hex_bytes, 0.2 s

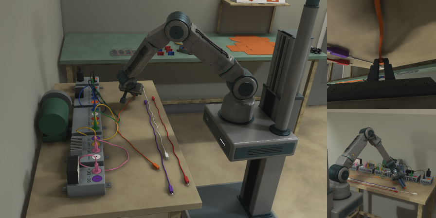R -110 753 1550, 14 68 72, -97 -5 23, 11. Base. Camera 1580, 2 48 88, 100 -5 0

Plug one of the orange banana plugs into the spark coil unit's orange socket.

75E80967F82695193CFFF800800800
